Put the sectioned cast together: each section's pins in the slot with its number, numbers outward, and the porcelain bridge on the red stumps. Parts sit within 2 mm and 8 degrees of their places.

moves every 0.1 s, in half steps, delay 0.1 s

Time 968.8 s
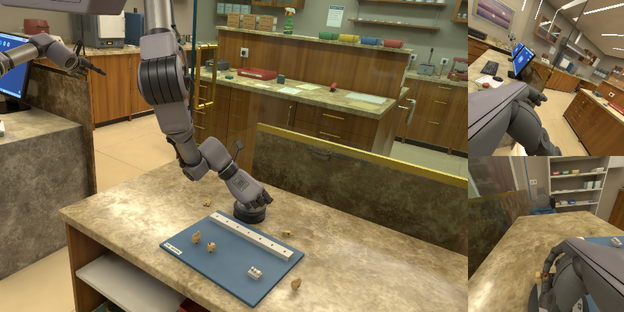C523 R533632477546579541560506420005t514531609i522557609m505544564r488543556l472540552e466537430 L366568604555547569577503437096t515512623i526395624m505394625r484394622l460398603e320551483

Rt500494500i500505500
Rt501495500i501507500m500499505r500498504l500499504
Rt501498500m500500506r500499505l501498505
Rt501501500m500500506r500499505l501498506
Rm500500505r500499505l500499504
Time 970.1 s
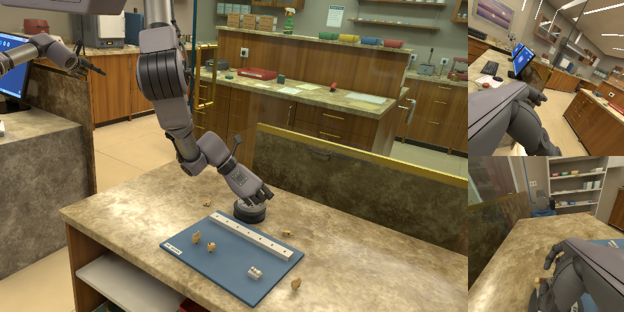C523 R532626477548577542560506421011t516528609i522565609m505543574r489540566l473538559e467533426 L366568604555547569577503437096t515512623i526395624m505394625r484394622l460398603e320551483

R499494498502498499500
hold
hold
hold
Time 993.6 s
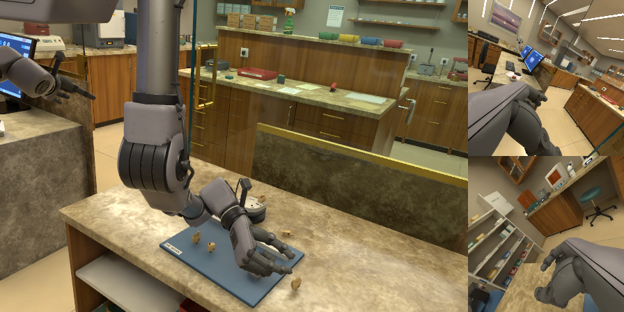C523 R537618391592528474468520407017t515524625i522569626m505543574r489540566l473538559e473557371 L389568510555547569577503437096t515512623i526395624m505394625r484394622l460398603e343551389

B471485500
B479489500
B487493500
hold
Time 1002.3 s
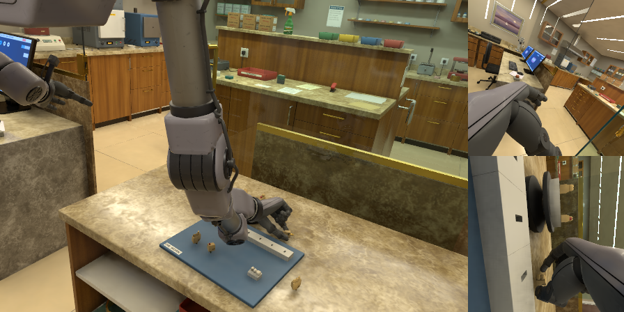C523 R549641454574566489528485595014t515526625i522567626m505543574r489540566l473538559e490558379 L393568495555547569577503437096t515512623i526395624m505394625r484394622l460398603e346551374

Rt500506499i499493499
Ri500497499
Rt501506499i500493498m500500499r500500499
Rt501510497i499489496m500500497r500500497l500500498
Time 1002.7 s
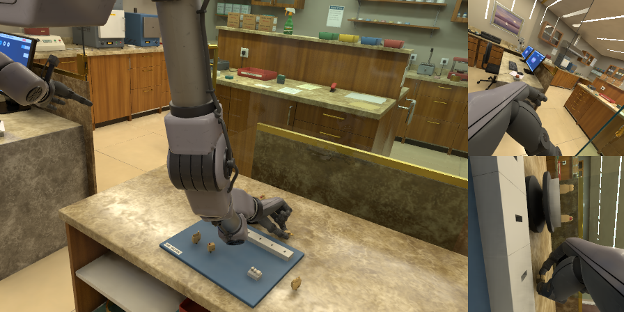C523 R549641454574566489528485595003t515533624i521558626m505543574r489540566l473538559e490558379 L393568495555547569577503437096t515512623i526395624m505394625r484394622l460398603e346551374

Rt502511497i499488496
Rt502512496i499488496m500500497r500500497l500500497
Rm500500497r500500497
Rt503512496m500500497l500500498
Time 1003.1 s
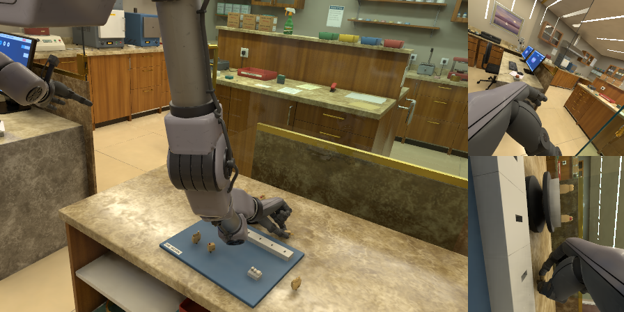C523 R549641454574566489528485595001t514534624i521556625m505543571r489540563l473538557e490558379 L393568495555547569577503437096t515512623i526395624m505394625r484394622l460398603e346551374

Rt503512496i499488495m500500497r500500497l500500498
R500498500m500500497r500501497l500500498
R500494500t503513496i499487494m500500497l500501498
R500486500m500500497r500501497l500501498
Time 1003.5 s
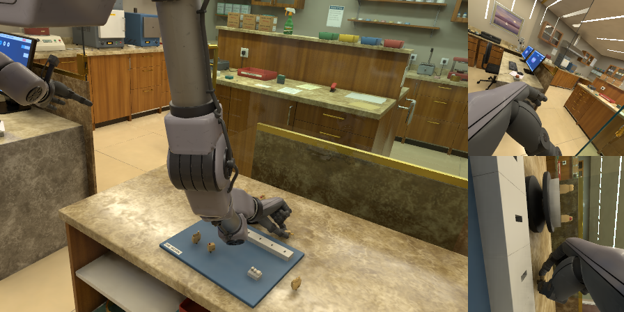C523 R549641454574566489528485595001t514534624i521556625m505543567r489541559l473538554e490558379 L393568495555547569577503437096t515512623i526395624m505394625r484394622l460398603e346551374

R500478500t503514496m500500497l500501498
R499476498m500501498r500501498l500501498
R500482500t504515495i499487495m500501498
R500488500m500501499r500501499l500501499
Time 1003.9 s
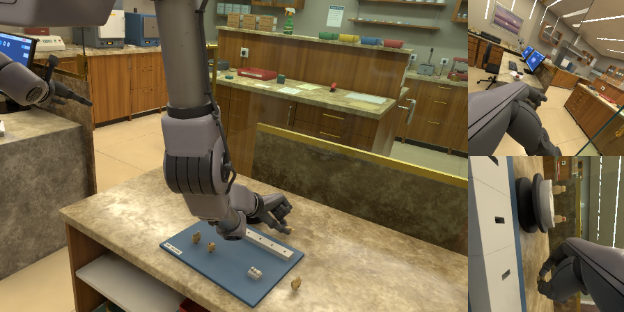C523 R549637454574566489528485595001t513534624i521556625m505544564r488542557l473539552e489558375 L393568495555547569577503437096t515512623i526395624m505394625r484394622l460398603e346551374

Rm500501499
Ri499486494
Ri499485494
hold
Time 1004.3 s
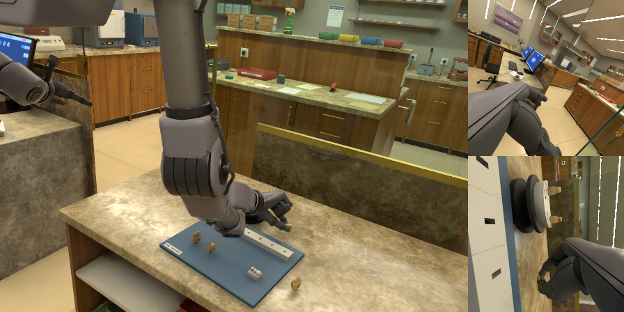C523 R549636454574566489528485595001t513535624i521556625m505545563r488543556l472540551e489558374 L393568495555547569577503437096t515512623i526395624m505394625r484394622l460398603e346551374

R500500500501502502500
R498498501505504504500
R495494504509506505500
R491492505515512509500
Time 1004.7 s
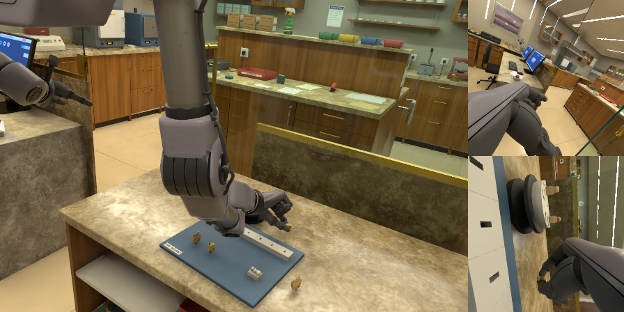C523 R549635455573568489530483594001t513535624i521556625m505545563r488543556l472540551e489558374 L393568495555547569577503437096t515512623i526395624m505394625r484394622l460398603e346551374

R489492506519516515500
R488490507523518517500t505515495
R488490504523518517500
R488490504523518517500
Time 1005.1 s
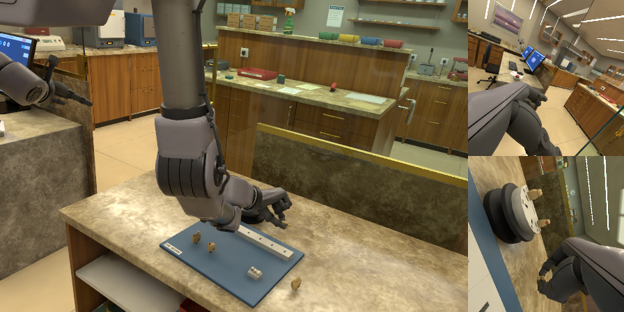C523 R546634456564576492542474587001t514535624i521556625m505545563r488543556l472540551e487559374 L393568495555547569577503437096t515512623i526395624m505394625r484394622l460398603e346551374

R488490504522518516500
R488490504522520516500
R486490505523520517500
R486490505523518517500
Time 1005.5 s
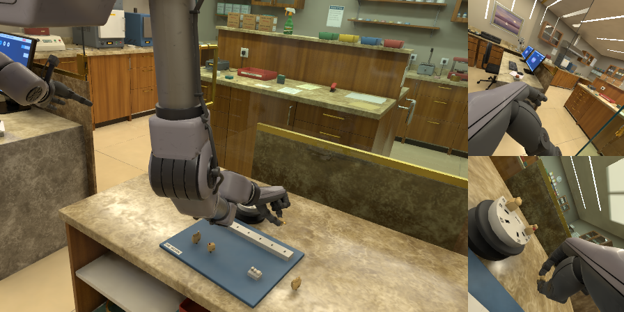C523 R543632457554584497557466575001t514535624i521556625m505545563r488543556l472540551e484559372 L393568495555547569577503437096t515512623i526395624m505394625r484394622l460398603e346551374

R486490505522518516500
R488490504522520516500
R488490507523520517500
R488490504523518517500
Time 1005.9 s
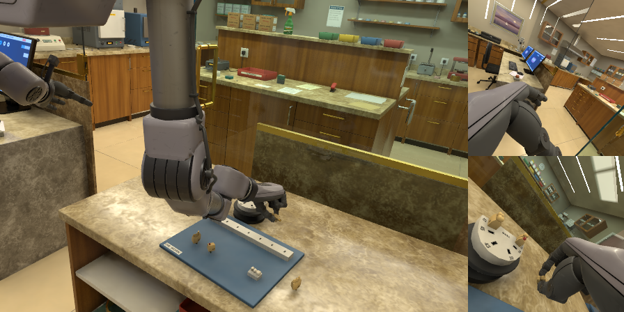C523 R540630458544590505570462560001t514535624i521556625m505545563r488543556l472540551e482559372 L393568495555547569577503437096t515512623i526395624m505394625r484394622l460398603e346551374

R488490504522518519500
R487490503522520519500
R486490505521520517500
R486492505522520516500
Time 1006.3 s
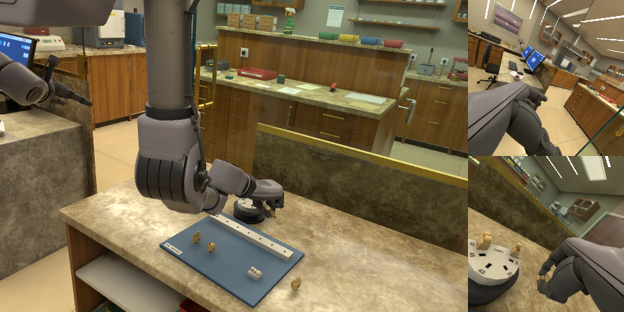C523 R537628460533593515582464544001t514535624i521556625m505545563r488543556l472540551e480559371 L393568495555547569577503437096t515512623i526395624m505394625r484394622l460398603e346551374

R489492506522518516500
R488492504522518519500
R488490504522520519500
R486490505522520519500
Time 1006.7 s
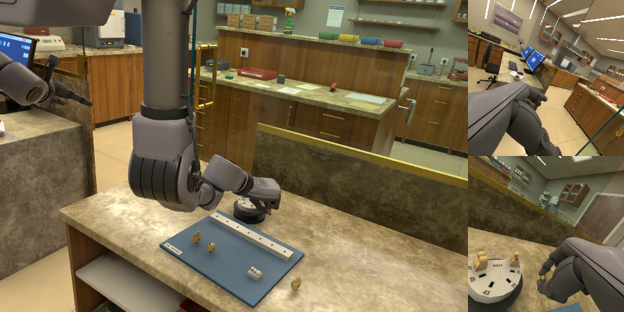C523 R534627461524594526591469527001t514535624i521556625m505545563r488543556l472540551e477559370 L393568495555547569577503437096t515512623i526395624m505394625r484394622l460398603e346551374

R486492505521520517500
R488492504521520517500
R486494505522520519500
R486494505519518518500
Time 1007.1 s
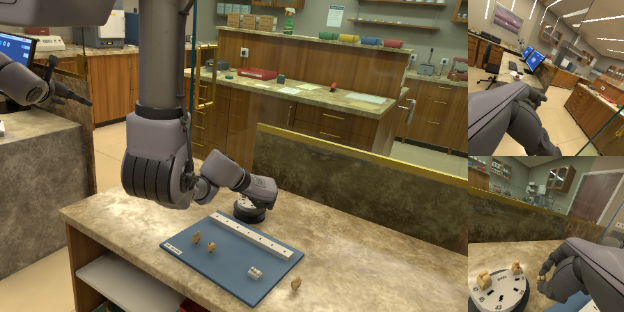C523 R531625463517591538597478509001t514535624i521556625m505545563r488543556l472540551e475559370 L393568495555547569577503437096t515512623i526395624m505394625r484394622l460398603e346551374

R486494505519518518500
R486494505522520519500
R486494505522520519500
R486496505519520518500
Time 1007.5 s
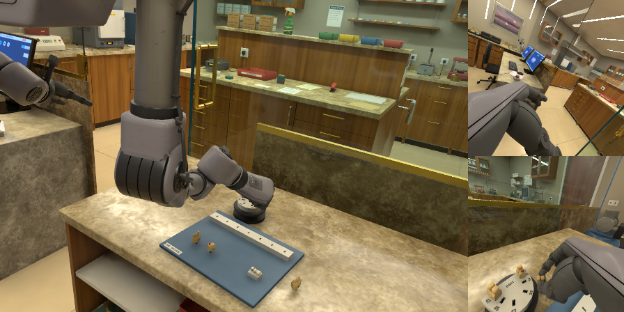C523 R528623464511586549599491493001t514535624i521556625m505545563r488543556l472540551e473559370 L393568495555547569577503437096t515512623i526395624m505394625r484394622l460398603e346551374

R486498505519520518500
R486498508520520520500
R486500508520518520500
R487504510519516518500
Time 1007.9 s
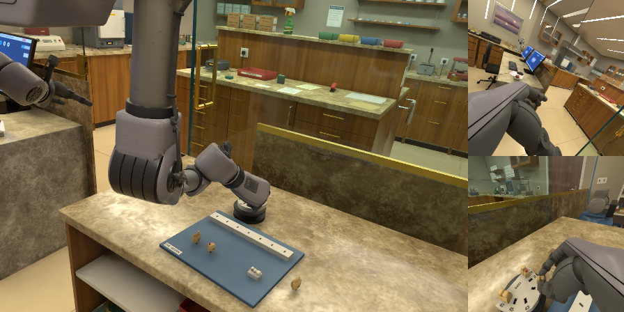C523 R525623466508580560597506479001t514535624i521556625m505545563r488543556l472540551e470559370 L393568495555547569577503437096t515512623i526395624m505394625r484394622l460398603e346551374

R489506509514514515500
R492504506509510511500
R495500504505506506500
R500500500
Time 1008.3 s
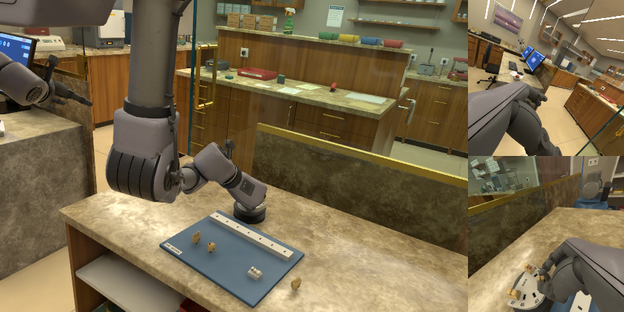C523 R523623468506575566594518471001t514535624i521556625m505545563r488543556l472540551e469559371 L393567495555547569577503437096t515512623i526395624m505394625r484394622l460398603e346551374

hold
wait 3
R494500512500502503500
R487502525500504507500
R480504540500506510500
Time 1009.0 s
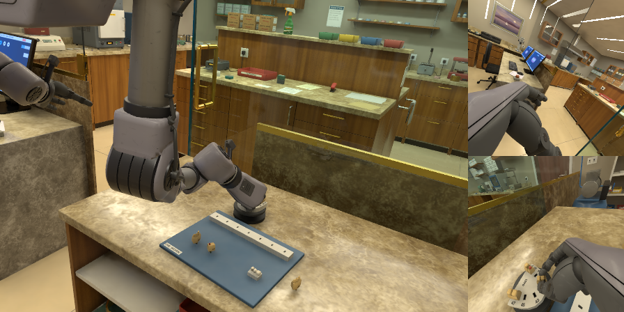C523 R523623468506575566594519470001t514535624i521556625m505545563r488543556l472540551e469559372 L393568494555547569577503437096t515512623i526395624m505394625r484394622l460398603e346551374

R480506543499508511500
R486508534499506508500
R493512520
R497512510t506516495
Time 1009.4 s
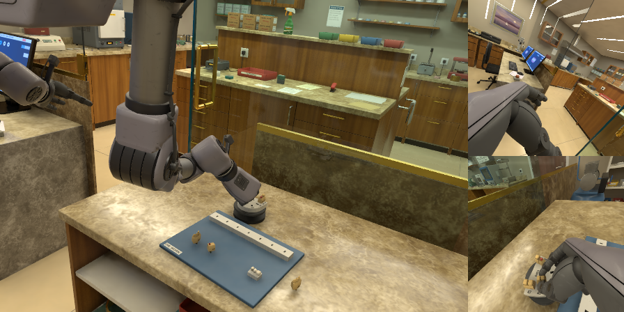C523 R519624476504575566591525466001t514535624i521556625m505545563r488543556l472540551e468559381 L393567495555547569577503437096t515512623i526395624m505394625r484394622l460398603e346551374

R499508508
R500506507
R501508502
R502508499t503515495
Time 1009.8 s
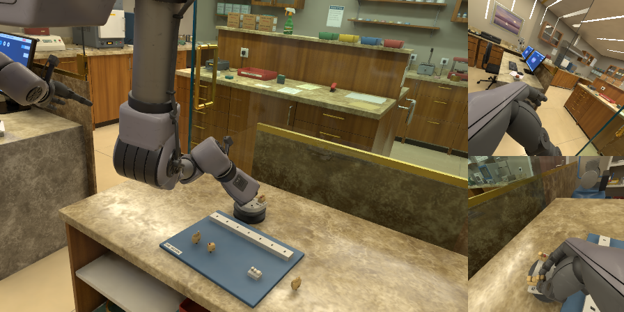C523 R519626478504575566591525466001t516535624i521556626m505545563r488543556l472540551e468558383 L393568495555547569577503437096t515512623i526395624m505394625r484394622l460398603e346551374

R500508500
R500508500
hold
hold
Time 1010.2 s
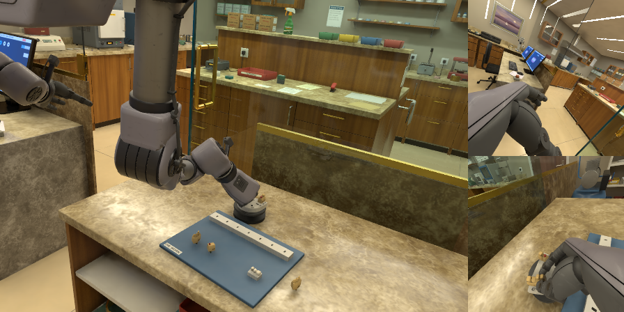C523 R519627478504575566591525466002t517534624i521557626m505545563r488543556l472540551e468558383 L393568495555547569577503437096t515512623i526395624m505394625r484394622l460398603e346551374

R499502498
R499498498t501516495
R499496498
R499494498
R500494500t502510497i499490496
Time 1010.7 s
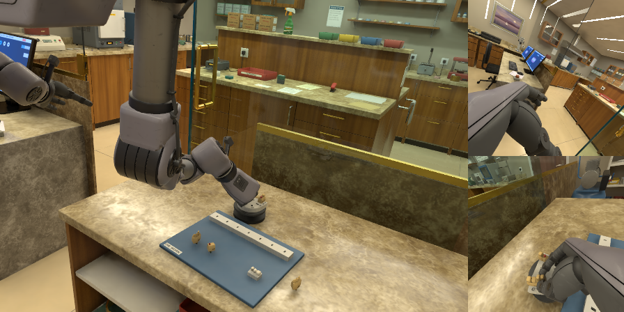C523 R519626478504575566591526466000t515535624i521556625m505545563r488543556l472540551e468559383 L393568495555547569577503437096t515512623i526395624m505394625r484394622l460398603e346551374

R499500498
hold
Ri499493497
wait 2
Rt501504499i500497499
Rt500499500i500499500
Ri500501500
Rt500499500
Ri500501500
Rt500499500i500501500
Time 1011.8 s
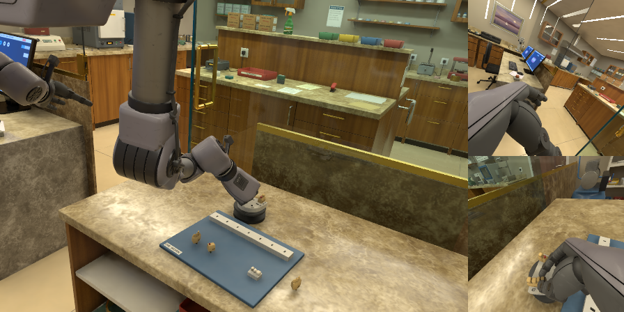C523 R519626478504575566591525466000t515535624i521555625m505545563r488543556l472540551e468558383 L393568495555547569577503437096t515512623i526395624m505394625r484394622l460398603e346551374

Rt500495500i500506500m500500501r500500501
Rt501493500i501509500m500499505r500498505l500499504
Rm500499506r500497506l501498505
Ri500504501m500500506r500498507l501498506
Rt500499501m500500506r500499505l500499504
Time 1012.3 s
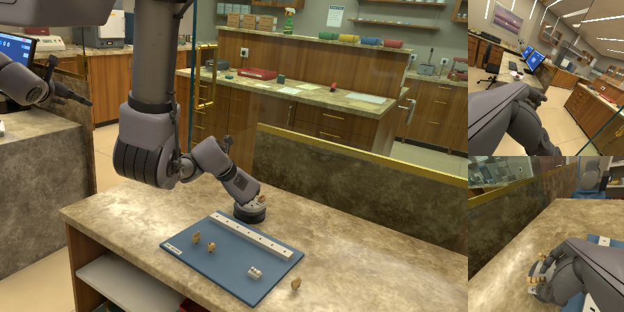C523 R519626478504575566591525466010t515529624i522564625m505544568r489540561l473538555e468558383 L393568495555547569577503437096t515512623i526395624m505394625r484394622l460398603e346551374

Rm500499505r500500504l500500503
R500502500m500499504l500500502
R501508502
R501512502r500500501
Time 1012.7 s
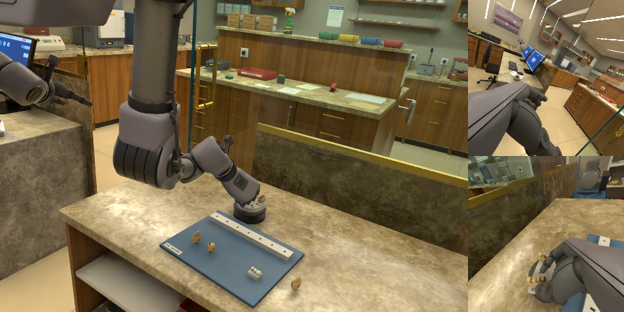C523 R519626478504575566591525466010t515528625i522564626m505543573r489540565l473538559e468558383 L393568495555547569577503437096t515512623i526395624m505394625r484394622l460398603e346551374

R501512502
R500508500
hold
hold
